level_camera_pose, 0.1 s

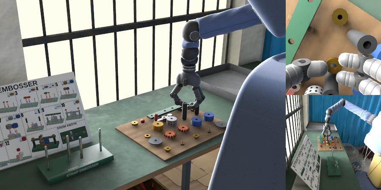R 200 699 1469, 0 100 -1, 91 0 -42, 13, tips 0 -20 158, 15 17 160, -15 15 160. Camera 1581, 0 40 92, 100 0 0
R550675617500600499591500458013t500500500i500500500m500500500

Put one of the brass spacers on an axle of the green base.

R548659616500600499591499458010t500501500i500499500m500498499
